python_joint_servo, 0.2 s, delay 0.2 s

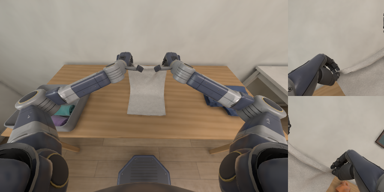R joints 43 76 -82 102 14 -60 72, 637 -133 1072, 58 9 -81, 81 -3 58, 0, tips 13 40 125, 25 50 126, 4 53 126, -13 47 122, -28 49 110. L joints 35 77 -82 99 13 -62 74, 640 82 1072, 58 -12 -81, -81 1 -59, 0, tips 16 -44 122, 22 -60 126, 4 -56 125, -12 -52 121, -27 -54 109. Torso joints 569. Base. Head 0 52. Camera 109 0 1424, 62 0 -79, 0 -100 0
right.servo_j([0.743, 1.318, -1.427, 1.783, 0.247, -1.052, 1.254])
right.gripper.move(0.000)
right.move_thumb(0.013, 0.040, 0.125)
right.move_index(0.025, 0.050, 0.126)
right.move_middle(0.004, 0.053, 0.126)
right.move_ring(-0.013, 0.047, 0.122)
right.move_little(-0.028, 0.049, 0.110)
left.servo_j([0.608, 1.336, -1.434, 1.735, 0.223, -1.083, 1.296])
left.gripper.move(0.000)
left.move_thumb(0.016, -0.044, 0.122)
left.move_index(0.022, -0.060, 0.126)
left.move_middle(0.004, -0.056, 0.125)
left.move_ring(-0.012, -0.052, 0.121)
left.move_little(-0.027, -0.054, 0.109)
torso.move(0.569)
base.move(0.000, 0.000, 0.000)
head.move(-0.002, 0.902)

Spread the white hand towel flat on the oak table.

right.servo_j([0.761, 1.299, -1.431, 1.860, 0.228, -1.110, 1.264])
right.move_thumb(0.018, 0.070, 0.111)
right.move_index(0.019, 0.035, 0.118)
right.move_middle(0.005, 0.042, 0.121)
left.servo_j([0.646, 1.315, -1.439, 1.824, 0.205, -1.141, 1.302])
left.move_thumb(0.018, -0.064, 0.112)
left.move_index(0.020, -0.043, 0.119)
left.move_middle(0.005, -0.049, 0.122)
base.move(0.019, -0.002, -0.002)
head.move(0.000, 0.902)
